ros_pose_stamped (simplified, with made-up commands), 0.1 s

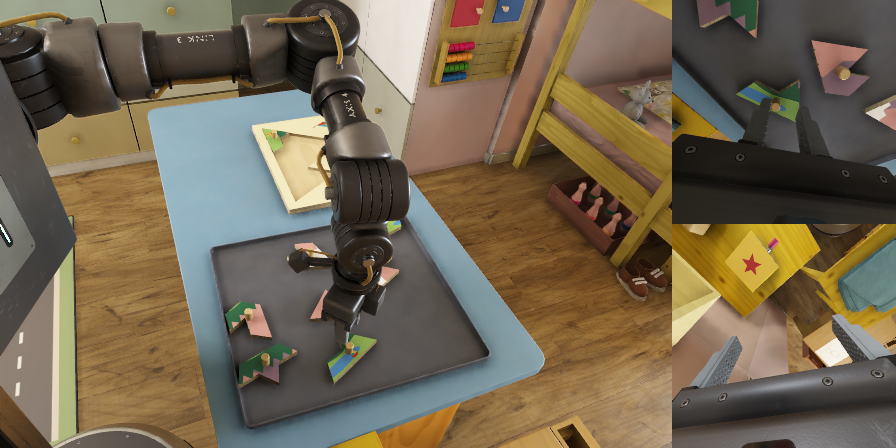R 416 -458 382, 0 0 -100, 0 100 0, 110. L 512 204 68, 0 0 -100, 37 93 0, 32. Base. Camera 493 -246 731, -2 72 -70, 99 9 6
right_pose: {position: {x: 0.4160, y: -0.4578, z: 0.3818}, orientation: {x: 0.000, y: -1.000, z: 0.000, w: 0.000}}
right_gripper: {position: 0.1100}
left_pose: {position: {x: 0.5124, y: 0.2040, z: 0.0677}, orientation: {x: -0.187, y: -0.982, z: 0.000, w: 0.002}}
left_gripper: {position: 0.0316}
base: {forward: 0.0000, left: 0.0000, turn_left: 0.000}

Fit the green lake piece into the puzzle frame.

right_pose: {position: {x: 0.4159, y: -0.4569, z: 0.3817}, orientation: {x: 0.000, y: -1.000, z: 0.000, w: 0.000}}
left_pose: {position: {x: 0.5178, y: 0.1908, z: 0.0592}, orientation: {x: -0.194, y: -0.981, z: -0.002, w: -0.002}}
